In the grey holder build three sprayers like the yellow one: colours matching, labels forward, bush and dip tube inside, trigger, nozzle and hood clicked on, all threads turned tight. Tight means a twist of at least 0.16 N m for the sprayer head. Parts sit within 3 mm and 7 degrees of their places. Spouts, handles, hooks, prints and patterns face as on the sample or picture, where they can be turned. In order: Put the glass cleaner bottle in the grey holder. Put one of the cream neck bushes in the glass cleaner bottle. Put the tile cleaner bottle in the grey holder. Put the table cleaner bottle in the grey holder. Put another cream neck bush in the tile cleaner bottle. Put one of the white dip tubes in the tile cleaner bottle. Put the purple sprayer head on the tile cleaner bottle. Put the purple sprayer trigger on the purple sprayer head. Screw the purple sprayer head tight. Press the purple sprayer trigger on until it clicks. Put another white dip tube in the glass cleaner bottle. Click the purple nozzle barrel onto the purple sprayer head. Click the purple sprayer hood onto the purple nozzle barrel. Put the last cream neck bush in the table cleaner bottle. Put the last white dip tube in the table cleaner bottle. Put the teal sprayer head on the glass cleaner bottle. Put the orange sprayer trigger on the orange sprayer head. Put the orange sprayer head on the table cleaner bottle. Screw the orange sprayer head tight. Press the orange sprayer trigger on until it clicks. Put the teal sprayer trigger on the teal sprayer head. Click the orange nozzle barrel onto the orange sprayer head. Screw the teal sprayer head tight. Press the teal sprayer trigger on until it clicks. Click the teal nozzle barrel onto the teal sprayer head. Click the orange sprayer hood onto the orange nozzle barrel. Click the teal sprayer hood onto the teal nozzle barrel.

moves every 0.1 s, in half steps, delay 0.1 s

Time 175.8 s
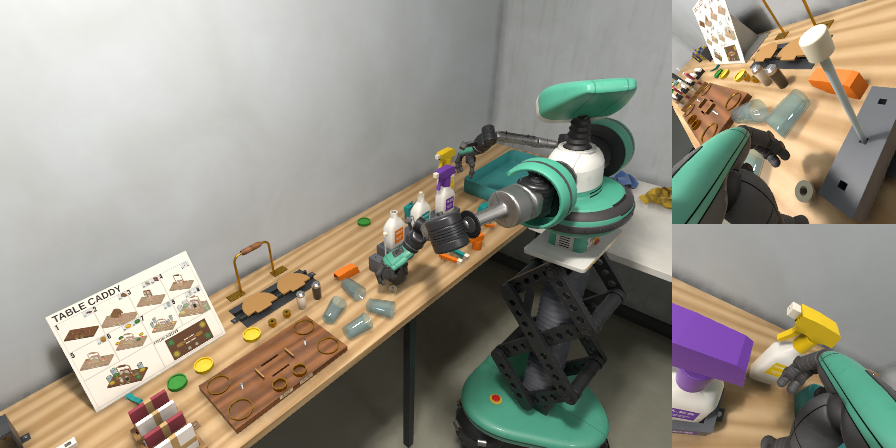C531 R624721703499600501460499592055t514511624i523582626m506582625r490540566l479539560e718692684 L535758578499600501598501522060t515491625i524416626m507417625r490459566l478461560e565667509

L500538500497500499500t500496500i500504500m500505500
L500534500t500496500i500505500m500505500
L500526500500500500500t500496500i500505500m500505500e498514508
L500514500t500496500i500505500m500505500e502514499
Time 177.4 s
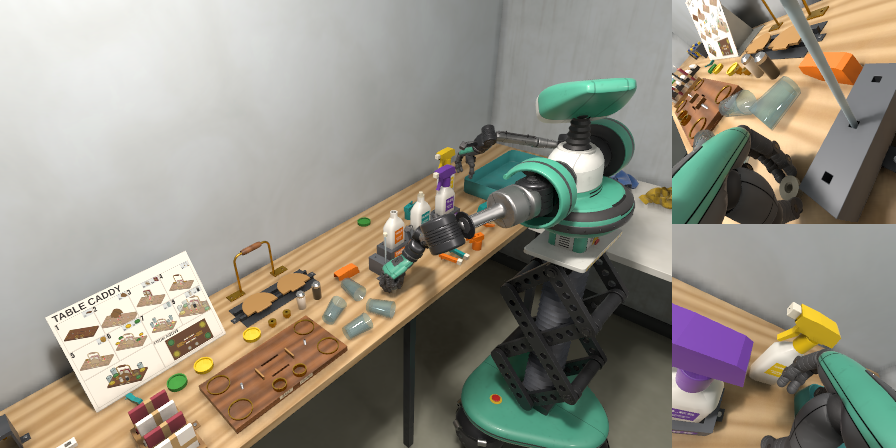C531 R624721703499600501460499592055t514511624i523582626m506582625r490540566l479539560e718692684 L535765578499600500598500522021t515475625i524439626m507438626r490459566l478461560e563670512

L500478500t502476492i498508496m499509495
L500452500500502500500t503476492i498510496m499510495l501500497
L501420497500508500500i498512496m500512496r500500497l501500497
L501396497500512500500i498513496m500512495
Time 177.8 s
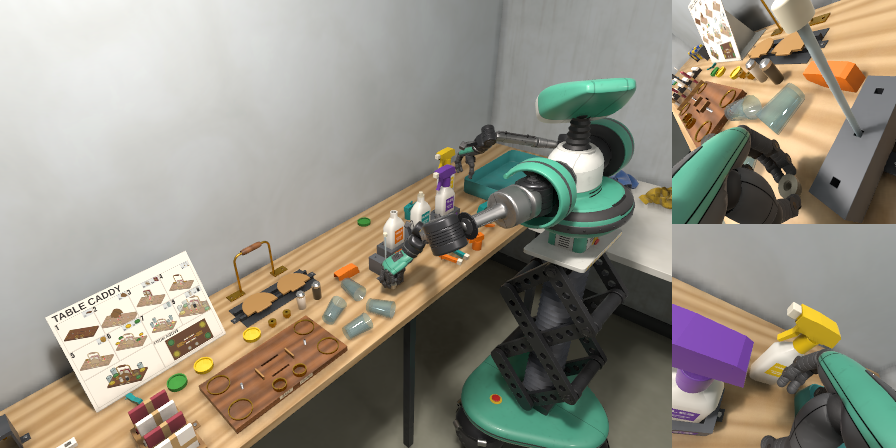C531 R624721703499600501460499592055t514511624i523582626m506582625r490540566l479539560e718692684 L535753578499600500598500519018t515471624i524438626m506438626r491459562l479461556e566668507

L501382497500514500500r499500497l500500498
L501378502500516500500r499500497l500500498
L501376515500522500500
L505382534500526500500r500499497l500499498
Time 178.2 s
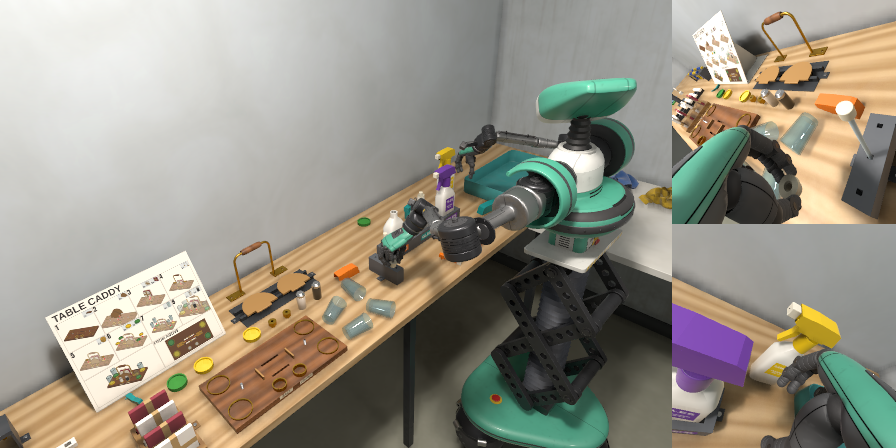C531 R624721703499600501460499592055t514511624i523582626m506582625r490540566l479539560e718692684 L536731578499600501600501508018t515472624i524439626m507438625r490460559l479461554e572665496

L507402564500530500500
L509426593500534500500
L511456614500536500500r500499498l500499498e452476576
L514480624500536500500
